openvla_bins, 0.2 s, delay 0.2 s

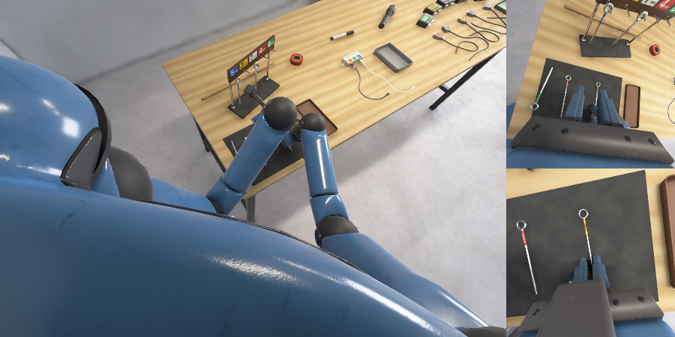R 130 -110 880, -20 9 98, 84 -49 22, 12. L 37 -164 723, -11 -18 98, 83 -55 0, 26. Camera 772, 0 -41 -91

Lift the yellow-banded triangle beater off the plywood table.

128 128 128 128 128 128 1 128 128 128 128 128 128 72
